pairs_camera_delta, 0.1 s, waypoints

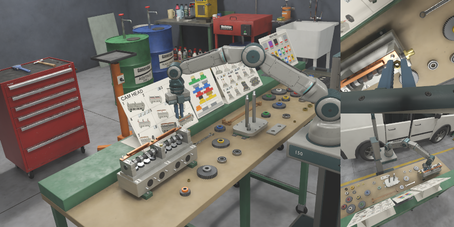R 45 9 1673, 10 91 39, 93 -22 29, 12. Base. Camera 906, -9 -91 -40

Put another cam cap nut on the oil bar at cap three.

position x=-4 y=+1 z=-4 rotation rx=-0.1 ry=-2.4 rz=-0.7 grip=-12 | base forward=+0 left=+0 turn_left=+0.0
